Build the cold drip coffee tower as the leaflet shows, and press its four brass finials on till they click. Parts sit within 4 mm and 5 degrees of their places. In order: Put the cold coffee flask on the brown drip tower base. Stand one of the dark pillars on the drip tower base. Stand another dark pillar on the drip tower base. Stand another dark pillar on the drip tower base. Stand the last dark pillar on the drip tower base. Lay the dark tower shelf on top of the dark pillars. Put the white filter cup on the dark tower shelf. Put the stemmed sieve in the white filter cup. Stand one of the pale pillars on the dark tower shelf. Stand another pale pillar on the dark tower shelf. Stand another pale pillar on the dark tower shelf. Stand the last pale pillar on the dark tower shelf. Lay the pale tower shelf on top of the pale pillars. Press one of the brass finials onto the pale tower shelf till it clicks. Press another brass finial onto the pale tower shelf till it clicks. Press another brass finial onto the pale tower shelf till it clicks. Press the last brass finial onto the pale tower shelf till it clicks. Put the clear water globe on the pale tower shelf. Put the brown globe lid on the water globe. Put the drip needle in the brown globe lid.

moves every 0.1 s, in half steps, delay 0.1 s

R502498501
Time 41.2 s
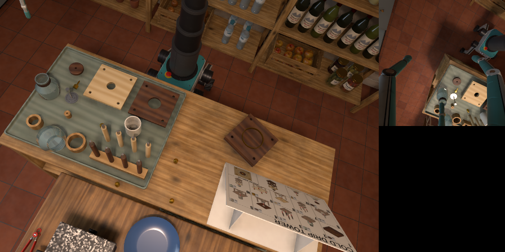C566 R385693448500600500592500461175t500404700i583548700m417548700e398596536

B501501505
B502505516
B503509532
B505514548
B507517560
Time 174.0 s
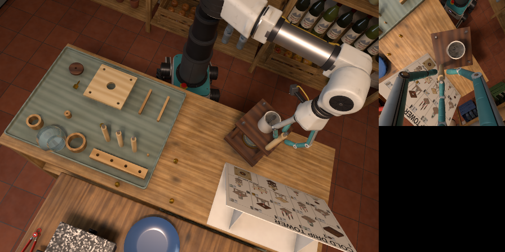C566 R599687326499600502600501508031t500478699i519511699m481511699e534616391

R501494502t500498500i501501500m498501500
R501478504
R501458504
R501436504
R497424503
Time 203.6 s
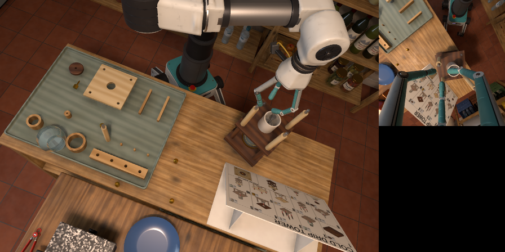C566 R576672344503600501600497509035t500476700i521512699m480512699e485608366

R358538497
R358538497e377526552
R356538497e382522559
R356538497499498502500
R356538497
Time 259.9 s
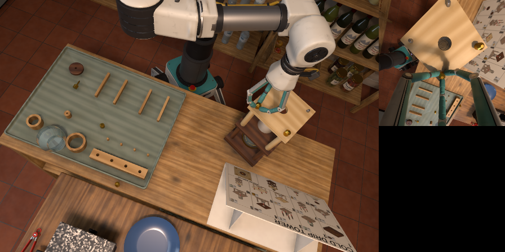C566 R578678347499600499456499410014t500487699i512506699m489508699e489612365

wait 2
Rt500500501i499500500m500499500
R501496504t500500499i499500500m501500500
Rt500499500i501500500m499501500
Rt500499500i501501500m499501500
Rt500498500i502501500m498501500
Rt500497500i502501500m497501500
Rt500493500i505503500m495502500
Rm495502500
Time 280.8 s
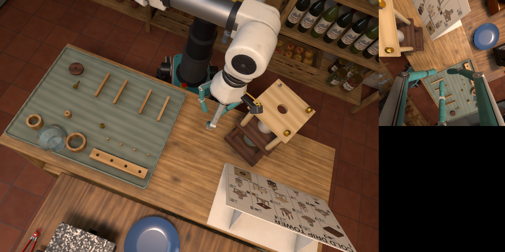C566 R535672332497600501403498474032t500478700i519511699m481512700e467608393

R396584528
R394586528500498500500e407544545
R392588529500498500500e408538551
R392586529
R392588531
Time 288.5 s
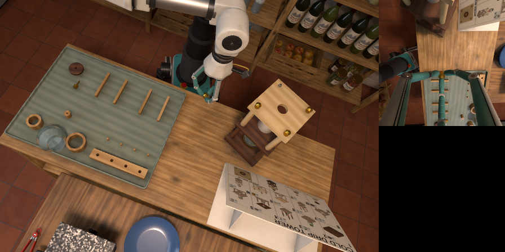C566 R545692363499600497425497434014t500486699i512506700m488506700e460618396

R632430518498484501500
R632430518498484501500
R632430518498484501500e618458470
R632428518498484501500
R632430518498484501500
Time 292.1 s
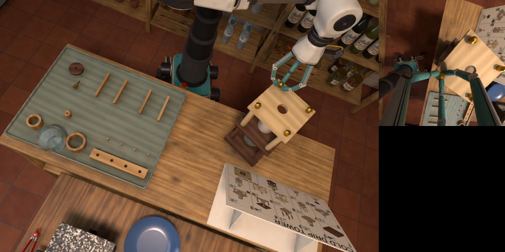C566 R599678368499600494441494419014t500486699i511506700m488506700e509609386

hold
R501496504t500500501i500501500m501500500
Rt500501500i499500500m500500501
Rt500499500i501500500m499500500
Rt500498499i501500499m499501499
R502498501t500497499i502501499m498501499
Rt500497500i502501500m497502500
Rt500494500i506504500m494504500
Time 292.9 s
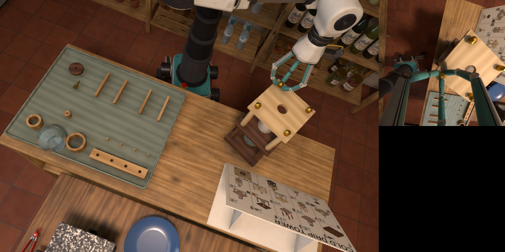C566 R599678368498600494441494419020t500483699i514507699m486508700e509609387

Rt500495501
Rm497502500
R503486503t500496500i504502500m497502500
R504466505t500491500i508505500m493504500
R500438506t500486500i512507500m488507500
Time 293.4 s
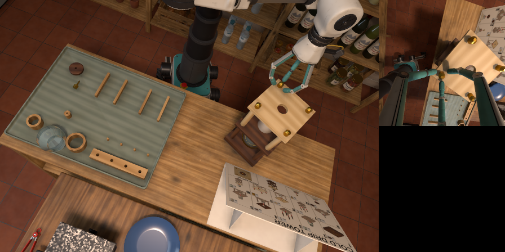C566 R599677368498600494441494419035t500476699i521512699m479512700e509608387

R493414506t500484500i514508500m486508500
R466414499501500504500t500484500i515508500m485509500
R428436487503502510500t500484500i515509500m485509500
R394472478504502513500t500484500i515509500m485509500e428480502
R375508471504502515500t500483500i515509500m485509500e417496501
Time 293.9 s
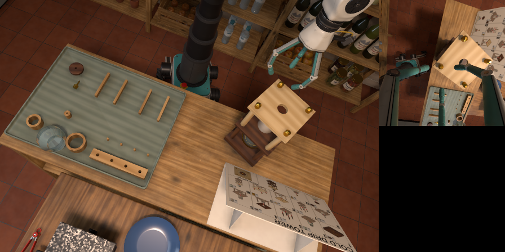C566 R592663367496600495441493419088t500449699i544525699m456525700e503601387

R368530469504502515500t500488500i511506500m489506500
R369544471504504515500e412500506
R369550471505504517500t500498500e416490512
R370550468503504518500e418496513
R370550468502502516500e419506515
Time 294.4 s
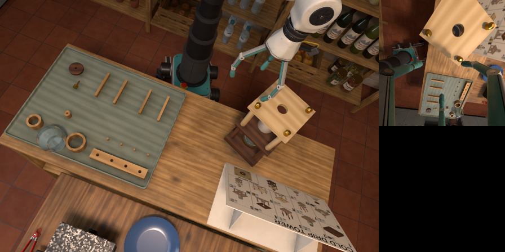C566 R565670361486599498440490420118t500435700i557532700m443532700e486601389

R370550468502502516500
R368552469504502515500
R368550469504504515500
R368552469504504515500
R371550470502502516500
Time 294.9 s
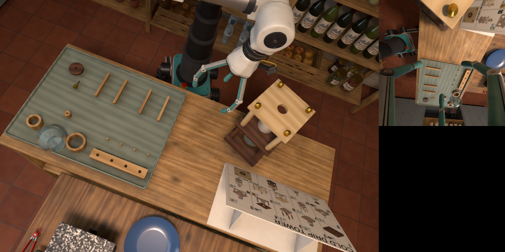C566 R538680355476597501440486421118t500434700i557532700m443532700e470605392

R368550469502502516500e436520522
R371550470502502516500
R368550469502504516500
R368552469502504516500
R368552469502502516500
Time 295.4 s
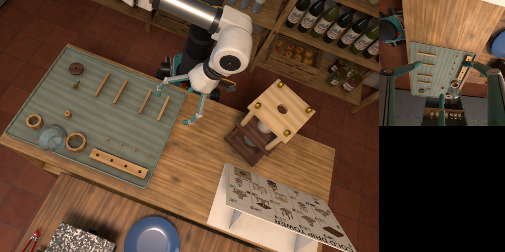C566 R511691349466594504440482422118t500434700i557532700m443532700e458610397

R368550469504502515500e458524520
R368550469504502515500
R368550469502502516500
R370550468502502516500
R368552469502502516500e477524513
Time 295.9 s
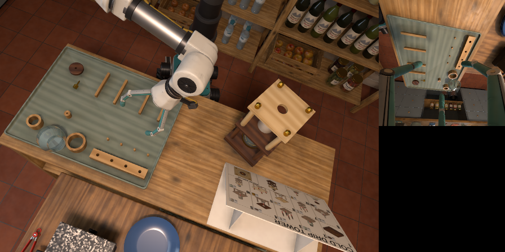C566 R484701343457590507441478422118t500434700i557532700m443532700e451615401

R368550469502502516500
R368550469502502516500
R368552469502502516500
R368550469502502516500
R368550469502502516500
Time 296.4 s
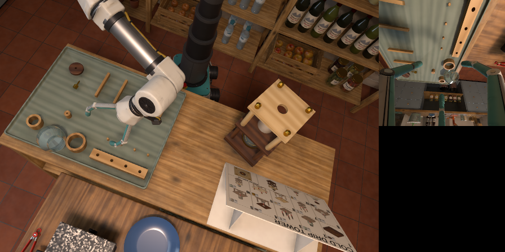C566 R459710337449586510442475423118t500434700i557532700m443532700e448619403

R368550469502502516500
R371554472502502516500
R379558478502502514500
R397558488
R420556496498500507500
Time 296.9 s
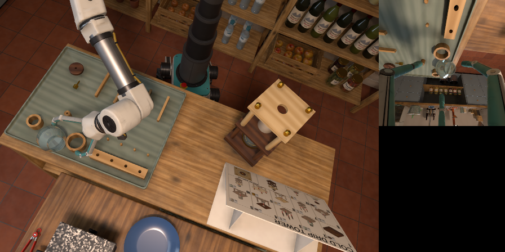C566 R433721331441580514443472423118t500434700i557532700m443532700e449628402

R445544503
hold
hold
hold
R501498504
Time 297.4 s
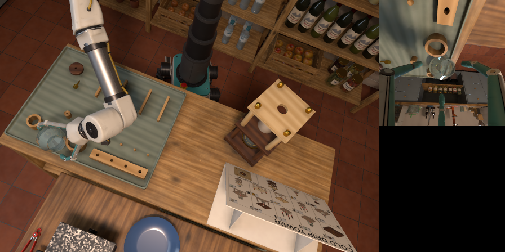C566 R421729330439578514443469423118t500434700i557532700m443532700e449634403

hold
hold
hold
R503496503
R503494503
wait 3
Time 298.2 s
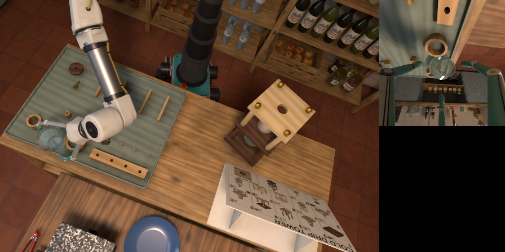C566 R421729331439578514443469423118t500434700i557532700m443532700e449633403

hold
R487514506
R474532510
R458552512
R450562514502500499500e514542498
R449562512e518544497
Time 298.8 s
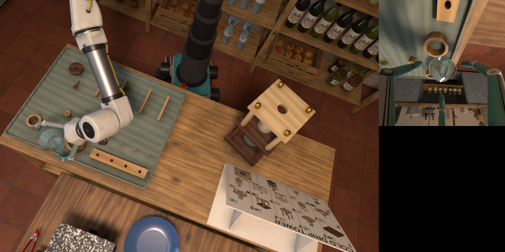C566 R417734331439578514443469424118t500434700i557532700m443532700e449636404

R456556513e519542495
R469538509
hold
R497504505498500501500
hold
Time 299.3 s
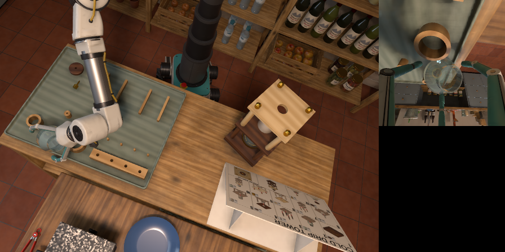C566 R409744333439578515443470423118t500434700i557532700m443532700e451642404

hold
hold
Rt500519500i484491500m515492500
hold
Rm513493500
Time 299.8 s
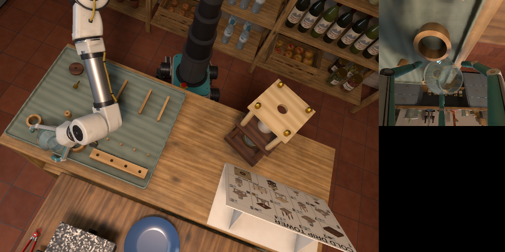C566 R409744333439578515443470424109t500440700i553530700m447530700e451642404

Rt500507500
Rt500510499i496498500m507496499
Rt500513499i494497500m510494498
Rt500515498i493496499m512492498
Rt500517498i491495499m514490498
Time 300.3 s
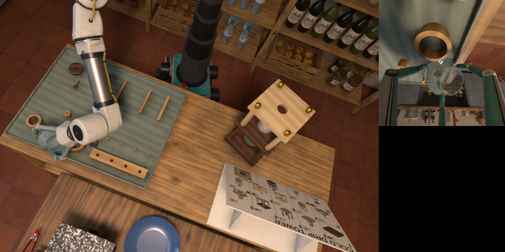C566 R409744333439578515443470424086t500451699i542525700m457526699e451642404

Rt500519498i489494499m515488498
Ri488493499m515487498
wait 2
R500480500
R499462498
R499442498
R502434501
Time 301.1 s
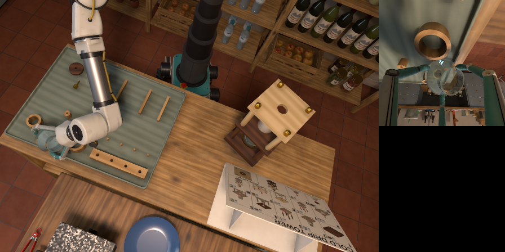C566 R409742333439578515443470423085t500453699i542526700m457526699e449640405

R503446503
hold
hold
hold
hold
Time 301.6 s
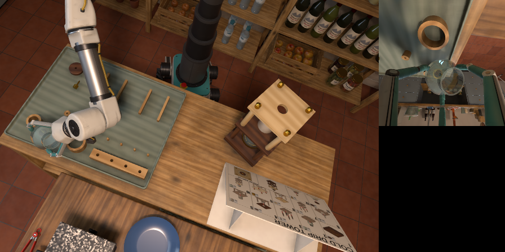C566 R409735333439578514443470424085t500453699i542526700m457526699e446636405

hold
R523484506499500498500
R544472508498498494500
R574456512495494491500e474462512
R598444514494492487500
R615434517494490485500
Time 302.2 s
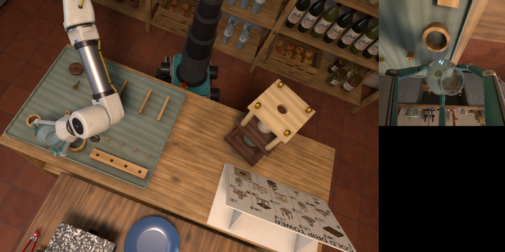C566 R414732333441580513443471423085t500453699i542526700m457526699e444633407

R626428518493490483500
R630426519493488481500e475460515
R632424518493488481500e482460511
R634426518493488481500e490462507
R632424518493490481500e496466501
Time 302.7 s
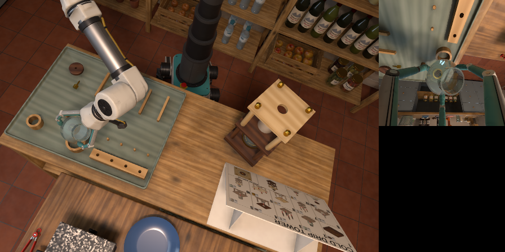C566 R441718335451587503447473420085t500453699i542526700m457526699e438622411

R632426518493490481500e501466498
R632426518493490481500
R632426518493488481500
R632426518493488481500
R632426517493488481500
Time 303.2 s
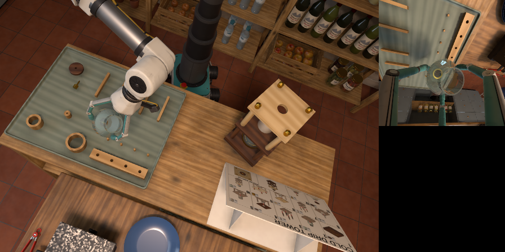C566 R468705338462592494450474418085t500453699i542526700m457526699e438616410

R632428517495488481500e522472483
R632428517493488483500e527470480
R634426518493490481500e529470479
R632428518493490481500e531476479
R632426518493488481500e533476478
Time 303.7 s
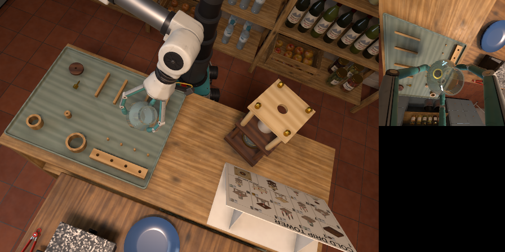C566 R495691340474596487453476415085t500453699i542526700m457526699e443611406

R630428517493488481500e537474477
R632428518493488481500e541472476
R632428517493488481500e540470478
R632428518493488481500
R632428517493488481500
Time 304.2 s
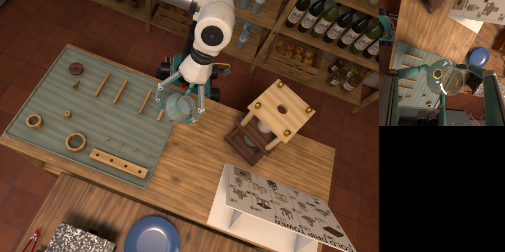C566 R519679342486597481457477413085t500453699i542526700m457526699e450606402

R632428518493488481500
R632428517493488481500
R632428517491488482500e554476478
R632428517491488482500e557474480
R632428518491488482500e559474481
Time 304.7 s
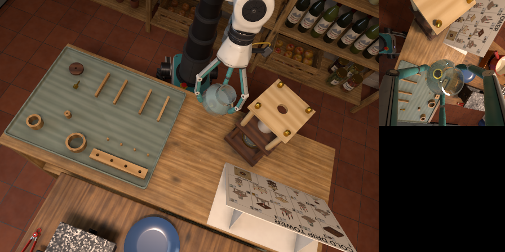C566 R548664344502597474462477411085t500453699i542526700m457526699e464600396

R632430518493488481500e562474482
R632430517493488481500
R632430517493488481500
R632432517492488479500
R632450518490488478500
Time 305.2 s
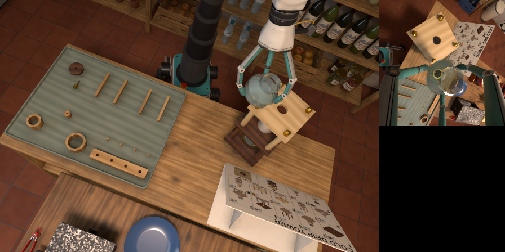C566 R575650346516594470466477409085t500453699i542526700m457526699e478595392

R628474518490488478500
R602524515491490484500e546526485
R574568510e531542485
R541588507e513546488
R520582505499498498500
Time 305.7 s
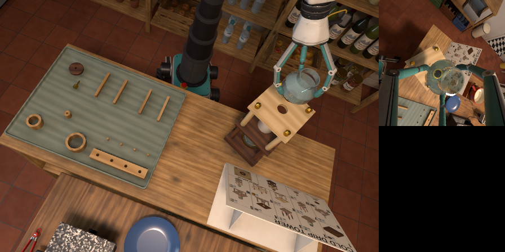C566 R597652348528590467469475408085t500453699i542526700m457526699e488599389

R507554504
hold
hold
hold
hold
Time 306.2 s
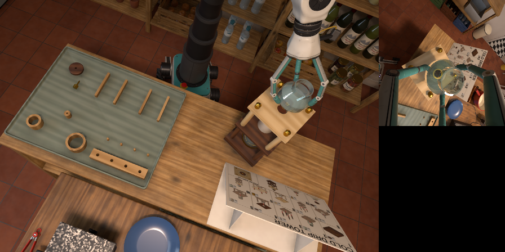C566 R598661348528590467470475408085t500453699i542526700m457526699e488603388

hold
hold
R502498501
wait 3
R503504503
R505512503
R505518503
R505522503
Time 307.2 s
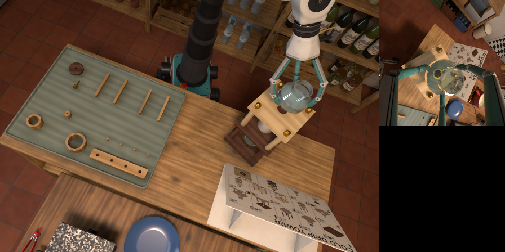C566 R598662348528590467470475408085t500453699i542526700m457526699e488604388

R503524503
R501526504
R501528504
R501530502
R502526501
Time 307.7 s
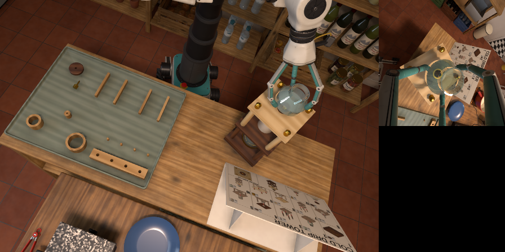C566 R599667348529590467470476408085t500453699i542526700m457526699e488607388

R502520501
hold
hold
hold
Rt500500501i499498500m502497500
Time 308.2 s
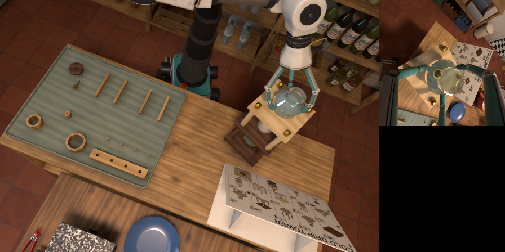C566 R599671348529590467470475408085t500453699i542526700m457527699e488609387

Rt500500501i500499500m501499500
Rt500500499i501500500m499500500
R503498503t500500499i500501500m499500500
Rt500499499i501501500m499500500
Rt500498500i502501500m498501500
Rt500493500i505502500m495502500
Rt500491500i507503500m492503500
Rt500493500i506502500m495502500
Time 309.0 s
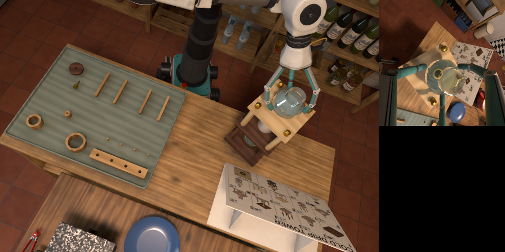C566 R599671348529590467470476408101t500444699i548529700m450530700e488609387

Rm499500500
R501496504
R496478509
R490458517
R482438524e477462509
R479428529
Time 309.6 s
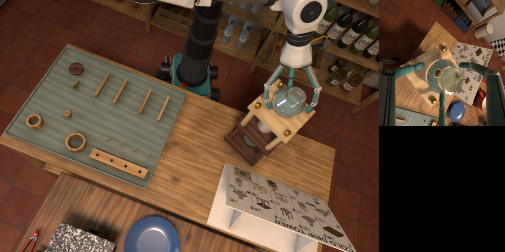C566 R598668349529590467470475408106t500441699i551530700m449530700e486607388

R477426527
R483432528
R487454518
R495474512
R500490506
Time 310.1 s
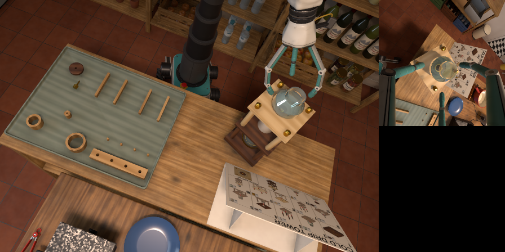C566 R594655354529590467470475408106t500441699i551530700m449530700e483600390

hold
hold
hold
R486492508501500502500t500506500i496497500m505497500
R465490514t500512500i491494500m510494500
R432504517503498503500t500513500i490494500m510494500
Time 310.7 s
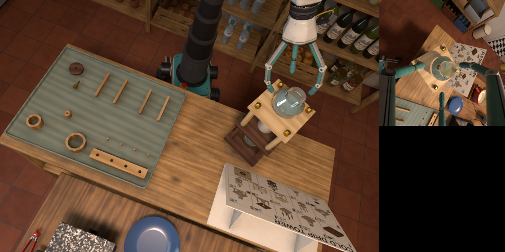C566 R593655354528590467470476408103t500443699i550529700m450529700e482600390

R405526519505496505500t500505500i491495500m509495500e409518522
R385548518506496507500t500504500i496498500m504497500e396524530
R374558517506496507500t500503500i497498500m503498500
R370564516507496509500t500513499i486492498m514492498
R370564516507496509500t500503500i495497499m505498499
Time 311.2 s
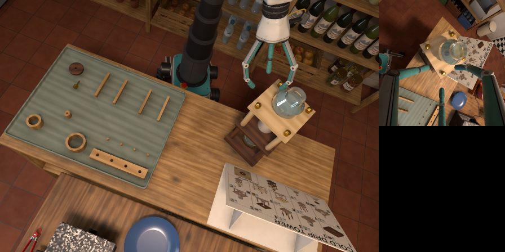C566 R572661358526592470473477407074t500457699i538522700m462522700e461604396

R370564516509496508500t500497500i502501500m497502500
R370566518509496508500
R368566519507494509500e394534572
R368566519507494509500e401532576
R368564519507494509500e407530581
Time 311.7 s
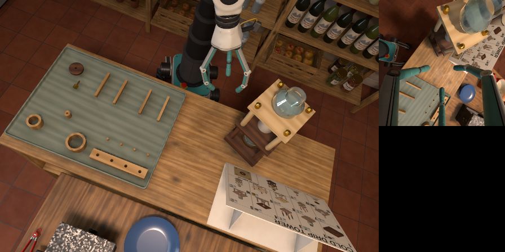C566 R548673361523594475476480405073t500457699i537521699m463522699e444611406

R368564519507496509500e408530586
R369564521507496509500e415526589
R370564525507496509500
R371564530507496509500
R373564534507496509500
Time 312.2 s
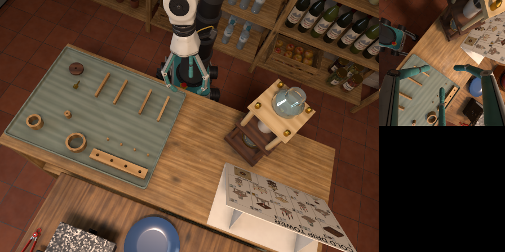C566 R518688365519596480481484403073t500457699i537521699m463522699e424618426

R372564539507496509500
R373564543506496507500
R374562546506496507500
R377562550507496509500
R377562552507496509500
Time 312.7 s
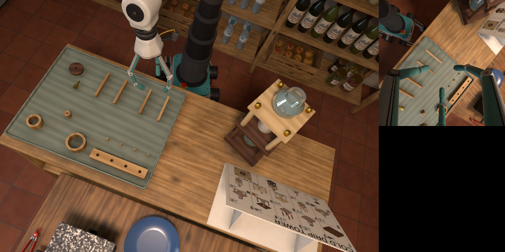C566 R492701373515598485485487402073t500457699i537521699m463522699e413622447

R378562554507496509500
R379562557507496509500
R378562562507494509500
R381562563507494509500
R381560565507494509500
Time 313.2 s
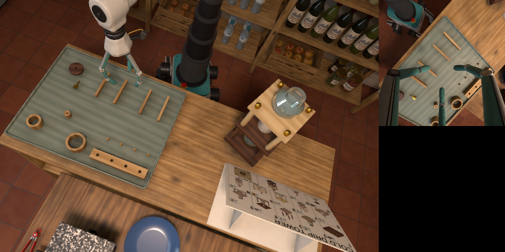C566 R467714385510599490489491401073t500457699i537521699m463522699e407622466

R382560567507496509500
R382560569507496509500
R382560569507496509500e499490575
R382560569507496509500e501492568
R382562569507496509500
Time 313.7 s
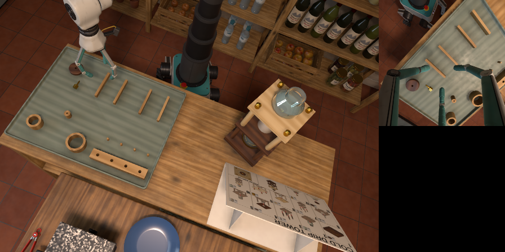C566 R444727398506600495492495400073t500457699i537521699m463522699e406620482

R384560566504496507500
R388558565504496507500
R395556561504496507500
R419556550504496507500
R443554535504498505500
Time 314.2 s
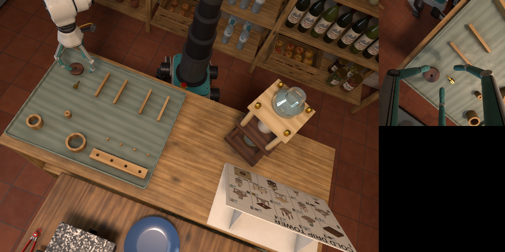C566 R423738410502600498495498400073t500457699i537521699m463522699e406619489

R471540521
hold
hold
hold
R502498501
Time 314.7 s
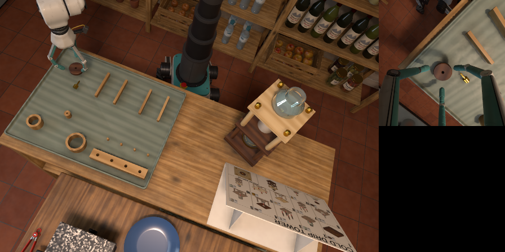C566 R415746415500600500496500400073t500457699i537521699m463522699e406618489

hold
R504504499
R505516496
R505528496
R505534496
R504530499
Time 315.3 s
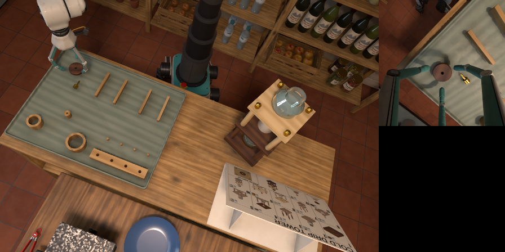C566 R415749414500600500496500400073t500457699i537521699m463522699e406620486

hold
R502508501
hold
hold
hold
